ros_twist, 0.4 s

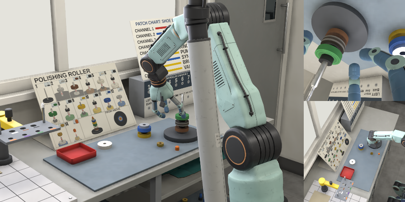R 499 -169 926, 14 -40 -91, 94 35 -1, 55, tips 0 -73 147, 15 8 148, -14 8 148. Base. Camera -673 877 1457, 74 -61 -29, -64 -77 0

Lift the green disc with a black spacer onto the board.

twist: {linear: {x: 0.000, y: 0.000, z: 0.000}, angular: {x: 0.00, y: 0.00, z: 0.00}}
gripper: {position: 0.055}
thumb: {thumb_x: 0.000, thumb_y: -0.010, thumb_z: -0.001}
index: {index_x: 0.000, index_y: 0.000, index_z: 0.000}
middle: {middle_x: 0.000, middle_y: 0.000, middle_z: 0.000}
cmd_vel: {linear: {x: 0.000, y: 0.000}, angular: {z: 0.000}}
